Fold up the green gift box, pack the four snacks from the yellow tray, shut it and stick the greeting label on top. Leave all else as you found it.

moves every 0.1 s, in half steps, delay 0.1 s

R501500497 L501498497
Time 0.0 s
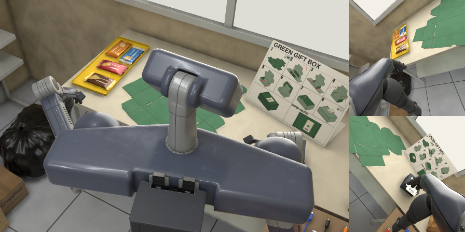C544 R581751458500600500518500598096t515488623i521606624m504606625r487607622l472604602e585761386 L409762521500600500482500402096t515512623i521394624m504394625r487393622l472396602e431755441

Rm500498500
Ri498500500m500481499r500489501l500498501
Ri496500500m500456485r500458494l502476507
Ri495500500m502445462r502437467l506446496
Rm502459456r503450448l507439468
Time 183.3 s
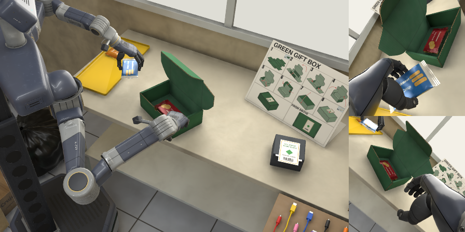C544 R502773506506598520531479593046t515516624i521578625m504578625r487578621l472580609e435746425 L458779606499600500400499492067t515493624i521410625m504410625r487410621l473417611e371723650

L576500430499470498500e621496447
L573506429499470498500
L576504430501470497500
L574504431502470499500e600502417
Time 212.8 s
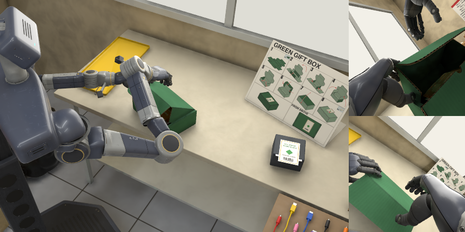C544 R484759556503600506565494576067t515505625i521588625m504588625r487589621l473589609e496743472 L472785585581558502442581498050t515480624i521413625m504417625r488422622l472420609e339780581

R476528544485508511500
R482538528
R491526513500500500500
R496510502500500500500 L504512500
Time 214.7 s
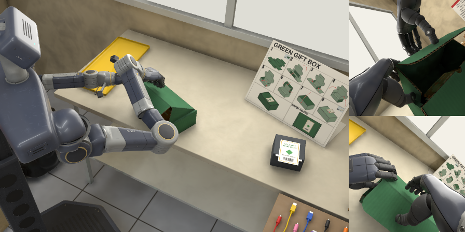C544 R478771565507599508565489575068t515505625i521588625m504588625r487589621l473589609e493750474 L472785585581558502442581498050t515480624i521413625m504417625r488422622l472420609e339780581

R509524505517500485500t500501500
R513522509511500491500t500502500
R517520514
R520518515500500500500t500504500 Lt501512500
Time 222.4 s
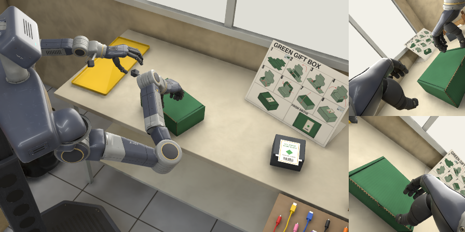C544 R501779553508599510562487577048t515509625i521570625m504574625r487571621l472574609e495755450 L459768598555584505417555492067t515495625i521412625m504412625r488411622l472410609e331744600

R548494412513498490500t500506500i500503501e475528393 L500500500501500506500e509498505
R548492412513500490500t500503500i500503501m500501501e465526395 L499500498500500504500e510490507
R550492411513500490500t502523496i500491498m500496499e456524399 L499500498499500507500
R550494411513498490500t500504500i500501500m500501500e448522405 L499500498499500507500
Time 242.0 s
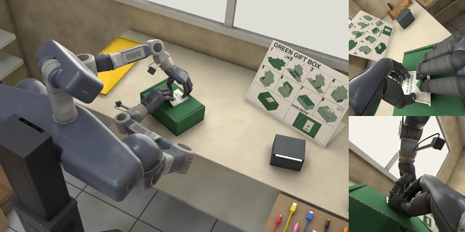C544 R496784569565549558537413533013t515532625i521560625m504561625r488560622l472561610e509775476 L508790579501600500405501533040t516482624i521428625m504426624r488423622l472421609e417737554

Rt500498499l500504500
Rt500502501
R499496498t500503501 L497520499501500502500
R498490496500502500500
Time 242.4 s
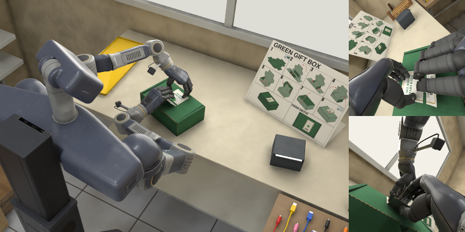C544 R496785569565550557537413533022t515527624i521564625m504564625r488565622l472567610e509775476 L508790579501600500405501533041t515483624i521427624m504426625r488423622l472421609e417737554

R497486495
R497486495
R495488494
R491490491e499494503
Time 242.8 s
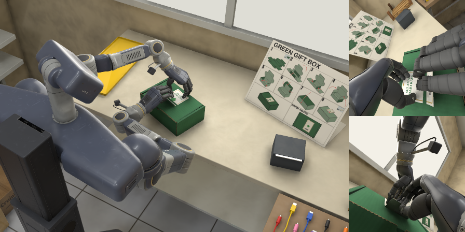C544 R495782568566550557537413533020t515529624i521564625m504564625r488565622l472567610e509774477 L508790579501600500405501533041t516483624i521427624m505426625r488423622l472421609e417737554

R488492488e499494503
R485494487
R485496487
R485498487e493512494
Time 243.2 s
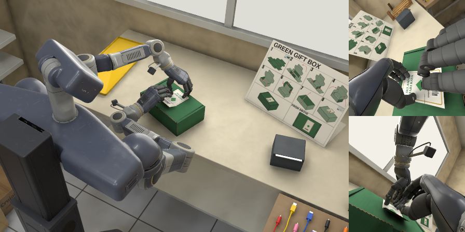C544 R492780566566550557537413533020t515529624i521564625m504564625r488565622l472567610e508774477 L508790579501600499405501532041t516483624i521427624m505425625r488423622l472421609e418736554

R487500486e489516490
R487500486e489516490
R491500491 L497520497
hold
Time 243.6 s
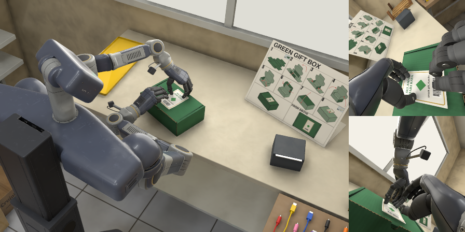C544 R489780563566550557537413533020t515529624i521564625m504564625r488565622l472567610e506777475 L508790579501600499405501532041t516483624i521427624m505425624r488423622l472421609e417736554

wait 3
R500500500
hold
hold
R503500501
hold
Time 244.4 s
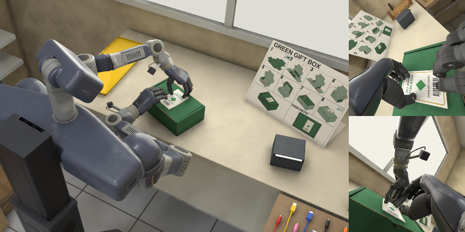C544 R488780563566550557537413533020t515529624i521564625m504564625r488565622l472567610e506777475 L508790579501600499405501532041t516483624i521427624m505425624r488423622l472421609e417736554

hold
L497506497
L497490497
L497476497
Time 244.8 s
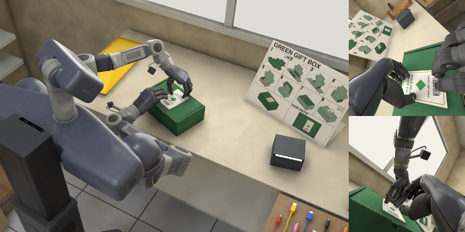C544 R489781563566550557538413533020t515529624i521564625m504564625r488565622l472567610e506777475 L508789579500600499405500533041t516481624i521426625m505425625r488423622l472421609e417736554

R497496493 L496466495t499501501i500498501m499499501e494476505
R482494475 L487474486e482486508
R471490456e484528474 L477488478m499498500e464500512
R481486434e482554442 L470500474e459506512
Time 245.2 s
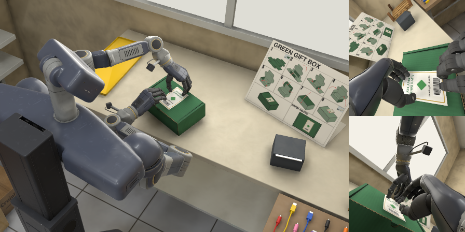C544 R486779559565550557538413533020t515529624i521564625m504564625r488565622l472567610e504780473 L506785577500600500405500533044t515483625i521424626m504423626r488423622l472421609e412733556

R500484419500500500500e491562418 L471504476e463506510
R513482413e492558407 L484512483
R515482418e490548410 L496520491
R510488449 L499522498
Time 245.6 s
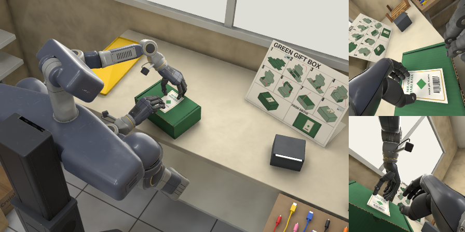C544 R487776541565550557538414533020t515529624i521564625m504564625r488565622l472567610e502792454 L502788574500600500405500533044t515483625i521424626m504423625r488423622l472421609e406735557

R502496481 L499518498
L497520499m500500501
R500502500 L497520499
L496508500
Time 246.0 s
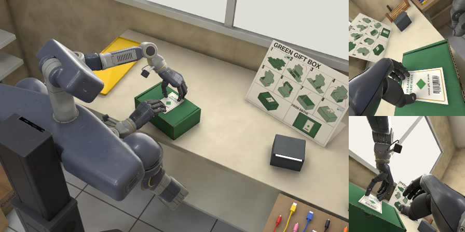C544 R487775539565550557538413533020t515529624i521564625m504564625r488565622l472567610e502793452 L503789574502600499405502532043t515483625i521424625m504425624r488423622l472421609e407737557

L496492500
L496480500m500499502
L494472496
L477480480m500499500
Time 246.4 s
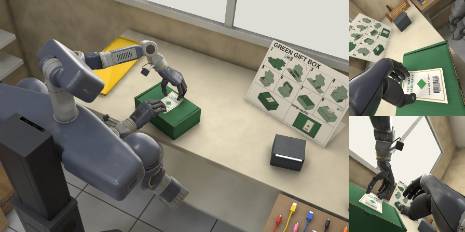C544 R488775539565550557538413533020t515529624i521564625m504564625r488565622l472567610e502793452 L502786574500600500405500533044t515483625i521424626m504423626r488423622l472421609e406735558

L459496464e447494509
L467512471
L489520490m500501500
L501524497
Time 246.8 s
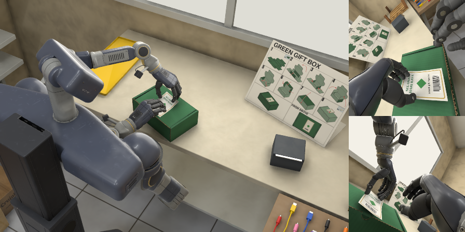C544 R487775539565550557537413533020t515529624i521564625m504564625r488565622l472567610e502793452 L496787569501600500405500532044t515483625i521424626m504423626r488423622l472421609e398735559

L504520498
L501518497
L498516496m501500500
L497518497m500499500
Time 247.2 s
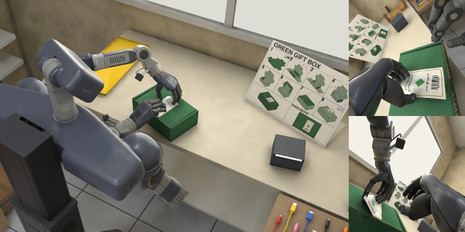C544 R487775539565550557537413533020t515529624i521564625m504564625r488565622l472567610e502793452 L497790569502600500405502532043t514483625i521424626m504425625r488423622l472421609e399737558

Li500499500
hold
Lt501500499m500498500
L497514499i500499500
